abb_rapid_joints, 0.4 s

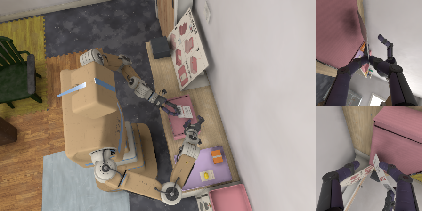R joints 79 34 -81 95 -44 -3 -50, 524 -57 136, 31 68 -66, -89 -4 -45, 42, tips 0 -29 146, 0 29 147. L joints 28 25 -63 126 7 -53 -131, 440 -8 155, 71 -62 -34, 44 1 90, 0, tips 0 6 145, 0 -6 145. Torso joints 482. Base. Camera 298 -492 1506, 3 38 -92, 98 -20 -5
T_ROB_R: MoveAbsJ [78.6,34.4,-80.7,94.6,-43.8,-3.3,-50.1], vmax, fine, tool0;
T_ROB_R: g_MoveTo 41.9;
T_ROB_R: Set_thumb [0.0,-29.5,145.9];
T_ROB_R: Set_index [0.0,29.0,146.7];
T_ROB_L: MoveAbsJ [28.0,24.7,-62.7,126.0,6.7,-52.9,-130.5], vmax, fine, tool0;
T_ROB_L: g_MoveTo 0.0;
T_ROB_L: Set_thumb [0.0,5.5,145.4];
T_ROB_L: Set_index [0.0,-6.2,145.5];
Set_torso [482.4];
Set_base [0.0,0.0,0.0];

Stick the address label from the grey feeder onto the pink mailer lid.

T_ROB_R: MoveAbsJ [78.6,34.4,-80.7,94.6,-43.8,-3.3,-50.2], vmax, fine, tool0;
T_ROB_R: g_MoveTo 42.1;
T_ROB_R: Set_thumb [0.0,-29.1,146.2];
T_ROB_R: Set_index [0.0,29.5,146.6];
T_ROB_L: MoveAbsJ [27.5,24.9,-62.9,125.5,7.6,-52.1,-131.3], vmax, fine, tool0;
T_ROB_L: Set_thumb [0.0,-4.0,140.8];
T_ROB_L: Set_index [0.0,7.4,138.9];
